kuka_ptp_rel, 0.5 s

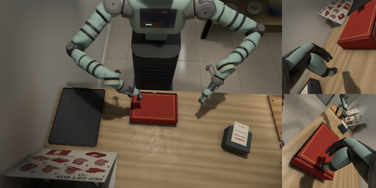R joints 54 52 -50 104 108 -74 -7, 446 -108 1001, 1 -1 -100, 17 98 -1, 30, tips 13 17 105, 18 60 106, 3 61 105. L joints 17 74 -26 123 70 -47 28, 437 263 995, 19 -10 -98, -81 54 -22, 28, tips 13 -20 104, 18 -59 105, 3 -61 105. Torso joints 330. Base. Camera 870 -21 1924, -43 -5 -90, -6 100 -3

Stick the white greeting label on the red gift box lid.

R: PTP_REL {A1 4.29, A2 -1.36, A3 -1.09, A4 -8.77, A5 5.06, A6 -5.06, A7 -2.85}
L: PTP_REL {A1 -6.58, A2 15.54, A3 -11.42, A4 -12.70, A5 1.85, A6 52.40, A7 -24.81}
L: GRIP(29.5)
L: SET_thumb({thumb_x 0.1, thumb_y 3.8, thumb_z 0.8})
L: SET_index({index_x 0.0, index_y -2.6, index_z 1.0})
L: SET_middle({middle_x 0.0, middle_y 0.6, middle_z 1.1})
SET_base({forward 0.0, left 0.0, turn_left -0.05})
